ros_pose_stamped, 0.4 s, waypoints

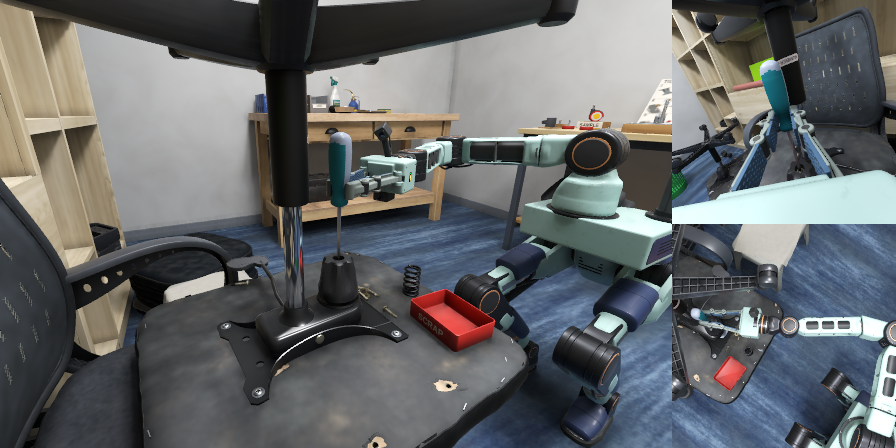R 696 -40 774, 89 46 0, 46 -89 2, 21. Base. Camera 942 390 886, -45 -83 -33, -88 47 0
pose: {position: {x: 0.6959, y: -0.0398, z: 0.7738}, orientation: {x: -0.685, y: -0.176, z: -0.689, w: 0.163}}
gripper: {position: 0.0213}
base: {forward: 0.0000, left: 0.0000, turn_left: 0.000}

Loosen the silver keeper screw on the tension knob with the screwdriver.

pose: {position: {x: 0.7001, y: -0.0452, z: 0.7689}, orientation: {x: -0.642, y: -0.302, z: -0.643, w: 0.290}}
gripper: {position: 0.0000}
base: {forward: -0.0002, left: 0.0001, turn_left: 0.000}
